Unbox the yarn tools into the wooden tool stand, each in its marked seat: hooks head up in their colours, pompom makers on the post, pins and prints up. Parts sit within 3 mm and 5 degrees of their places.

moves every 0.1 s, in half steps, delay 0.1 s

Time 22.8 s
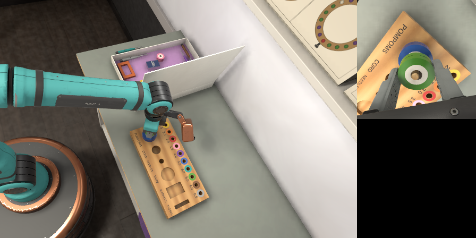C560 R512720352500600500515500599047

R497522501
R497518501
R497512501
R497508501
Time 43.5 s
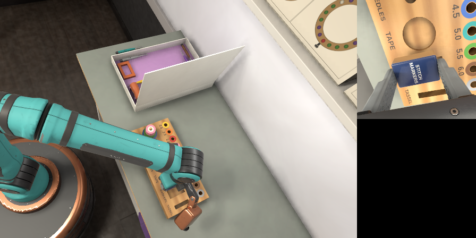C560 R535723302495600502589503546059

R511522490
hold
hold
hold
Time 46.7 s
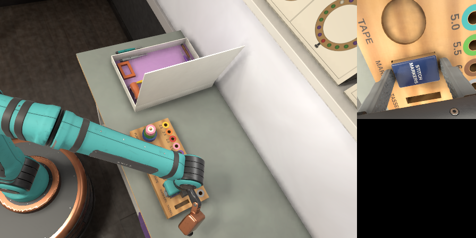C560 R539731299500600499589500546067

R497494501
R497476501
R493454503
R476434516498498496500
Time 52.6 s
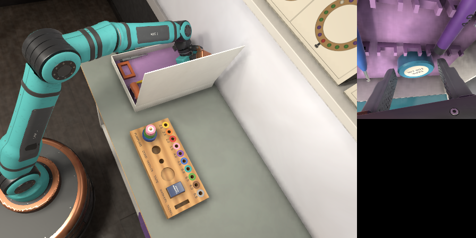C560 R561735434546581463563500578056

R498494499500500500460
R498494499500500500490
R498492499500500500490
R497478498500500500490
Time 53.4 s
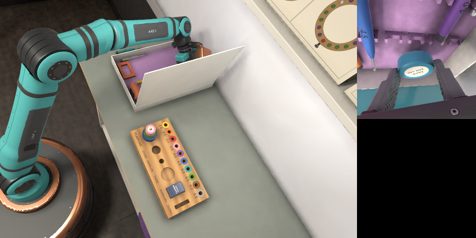C560 R558729433546581463563500577050

R376450465497508498500
R369458456496508500500
R367462452496506500500
R369466446496506500500
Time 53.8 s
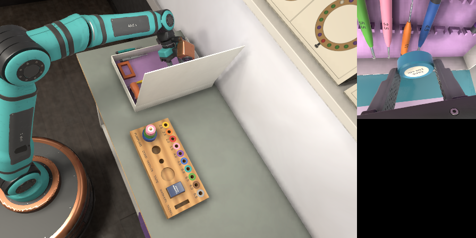C560 R537721427546579459566500575050

R369468442497506501500
R372470434497506501500
R375472429497506501500
R380474420496506500500
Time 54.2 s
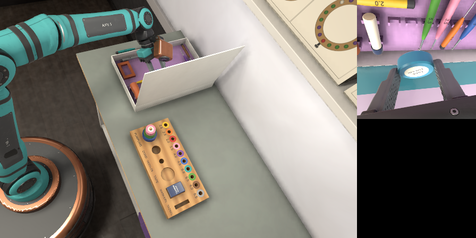C560 R516716417545578457568501573050

R384476413
R391478406497504501500
R398480396497504501500
R410484387
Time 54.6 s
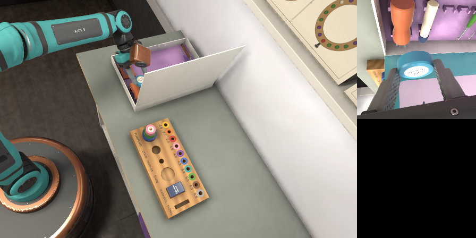C560 R497712402545577454570502571050

R423488378
R443490370500502500500
R460494364
R482498359
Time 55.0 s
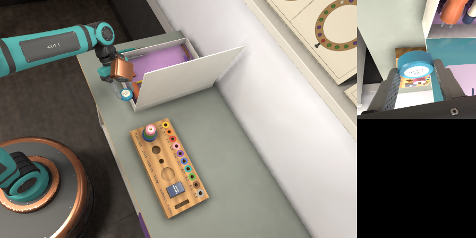C560 R485711382544577453571502571050

R503502360502500501500
R525506362
R543508367502500501500
R558512374502500501500
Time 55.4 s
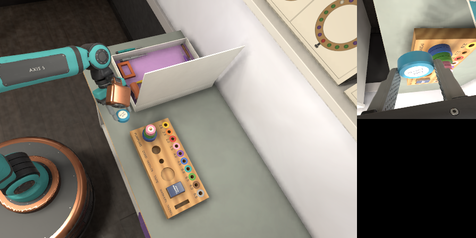C560 R486711358543578454571502570050

R571514379
R583516387503500499500
R593516393
R600518400503500499500
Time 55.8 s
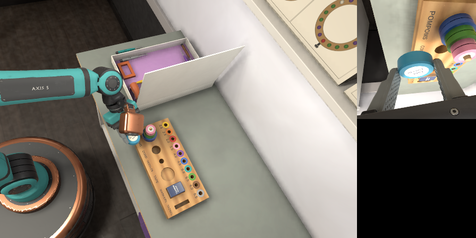C560 R498714338542579456571502570050

R604520405
R610524411503498499500
R610526418503498499500
R602530432
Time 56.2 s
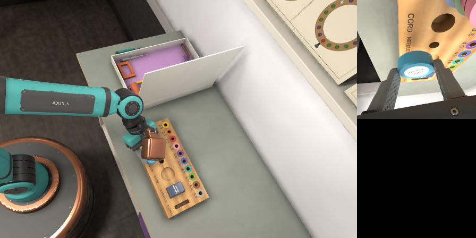C560 R516718323542580458571501571050

R587532444
R561534463500500500500
R537534478
R517524492
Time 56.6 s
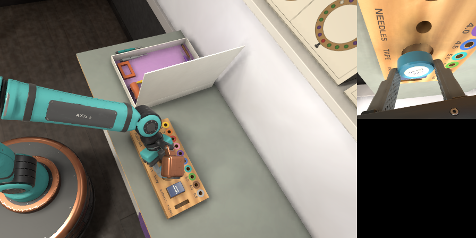C560 R530724314541581458570500571050

hold
hold
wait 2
R502500501501500498500
R503502499
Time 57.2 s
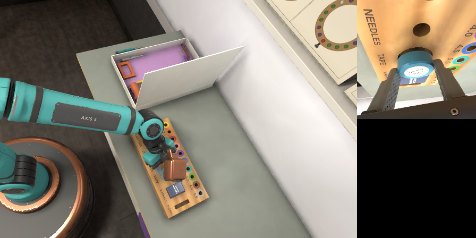C560 R532727313542581458570500571050

R503504499
R500506500
R497508501
R497508501
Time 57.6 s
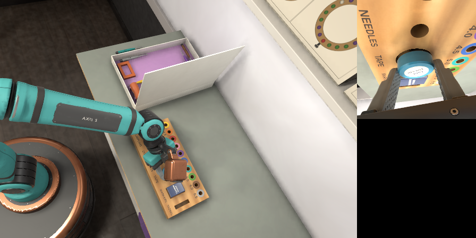C560 R532728313542581459570500571050

R497508501
R498510499
hold
hold
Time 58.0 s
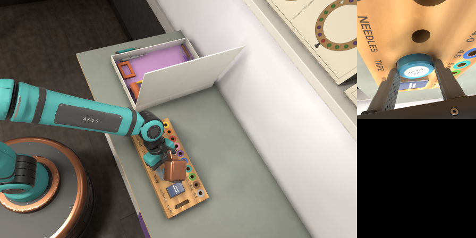C560 R532730313542581459570500571050

hold
R497500501498500499510
R497500501498500499509
hold
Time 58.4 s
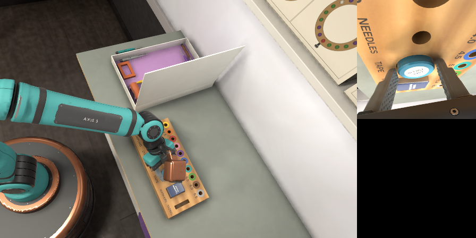C560 R532730313542581458570500571059

hold
R497486501
R497466501
R485442505501502498500
R463426514501504498500
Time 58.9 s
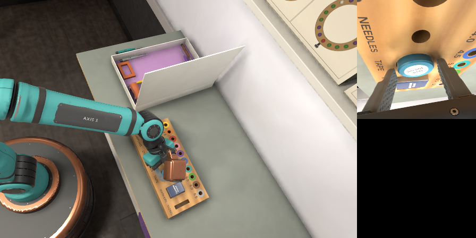C560 R532728314542580458570500571059

R434426530499506497500
R406444548498506499500
R389466565498506499500
R384482576498506499500
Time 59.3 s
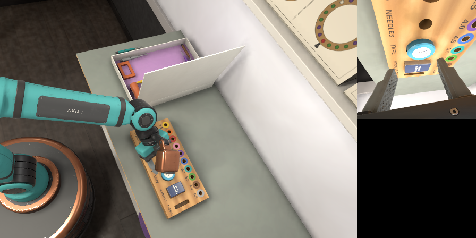C560 R523717318542580457572499569059

R385492586498508499500
R391494595498508499500
R399496602498508499460
R406496609498508499460
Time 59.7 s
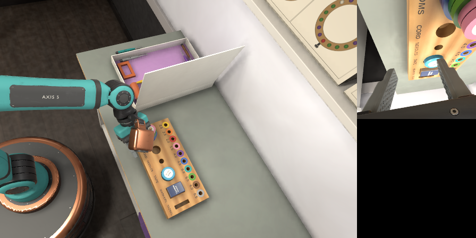C560 R504715331541578454575499566059

R416498615500508500463
R428496622500508500500
R443496629500508500500
R460496635500508500500
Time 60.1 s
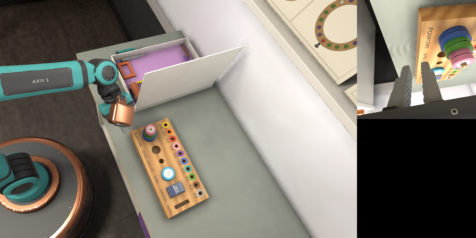C560 R489714350540577451578499562015

R479500638501510503500
R499502641501510503500
R522506639501510503500
R543508635502508501500
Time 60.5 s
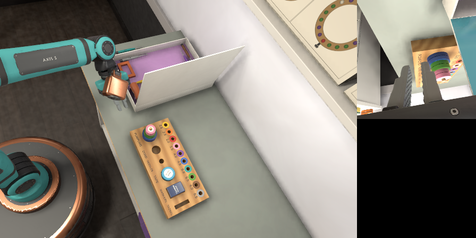C560 R484714373538577449581499558015

R563512625502508501500
R579516615502508501500
R591522604502508501500
R600524593500506500500
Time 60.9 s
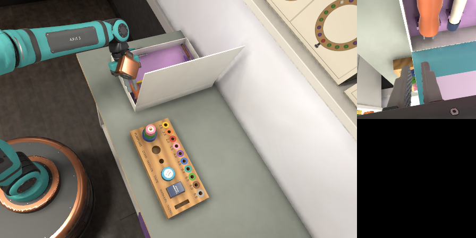C560 R493716395535577447584499554015

R609528582500506500500
R614530574500506500500
R618532567
R620534561502504501500
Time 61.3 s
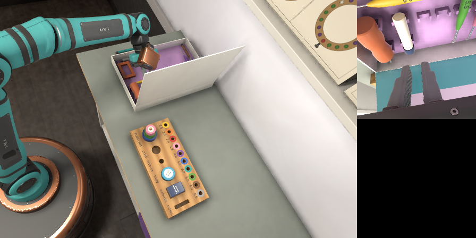C560 R511720410532578445586500550015

R614532555503504499500
R602530548501504498500
R584524539
R564516530
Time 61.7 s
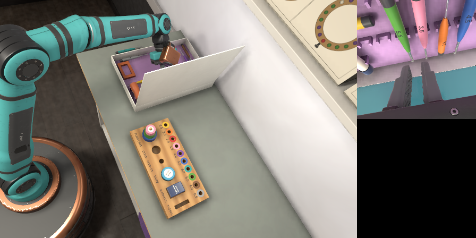C560 R530726420530578445588500548015

R542510519
R521504508500500500500
R508500503
hold
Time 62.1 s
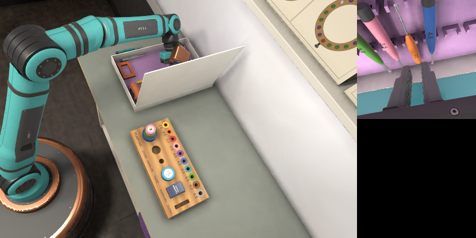C560 R539729425530578445588500548015

hold
hold
R497512501
R496524500501500498500
R494534501
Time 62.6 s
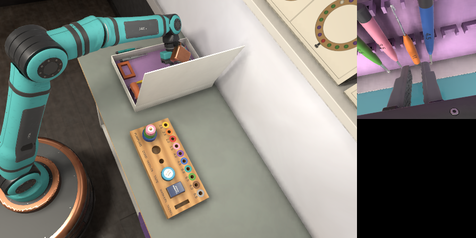C560 R539729425530578445588500547015

R497532501
R497522501
R497514501
R498506499
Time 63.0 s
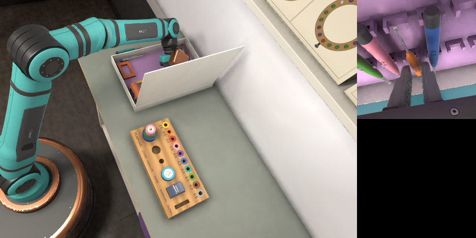C560 R539735425530578445588500548015

hold
hold
R498498499502500501485
hold
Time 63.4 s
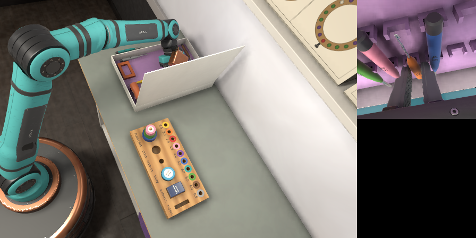C560 R539736425530578445588500547015

hold
hold
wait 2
R495478497
R486458496
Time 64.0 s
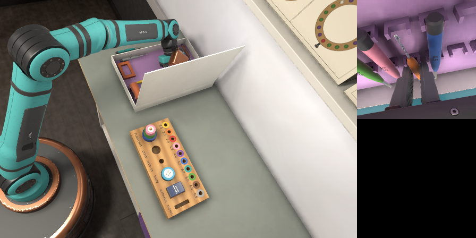C560 R539736425530578445588500547011

R458444492502498504500
R428440488506494506500
R400440479508492505500
R388440472510490504500
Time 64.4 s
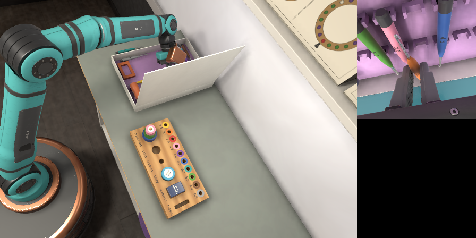C560 R533729424529579447587501549011

R381442463509490501500
R383444457509490501500
R384444448508490503500
R388444442510490504500
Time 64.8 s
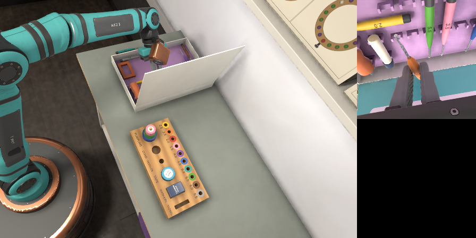C560 R514719419532582453584498554011

R394444431510490504500
R399446425511490505500
R407448415510488506500
R416448407512488507500
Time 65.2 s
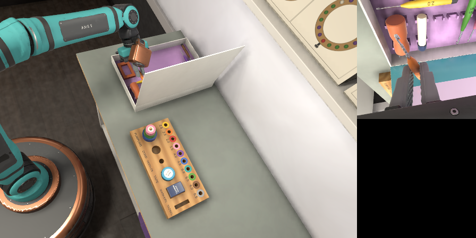C560 R496710408533585459581497559011

R427450398512488510500
R440452389513486513500
R454456381515486517500
R471460378519486519500
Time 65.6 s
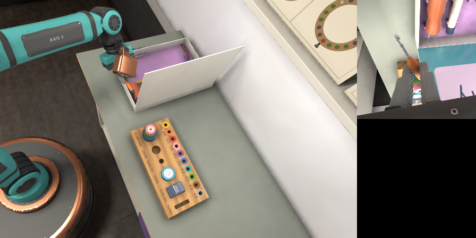C560 R483702391531590468576497565011

R489466378519486522500
R507470379520486524500
R525478388519486526500
R539484397521486527500
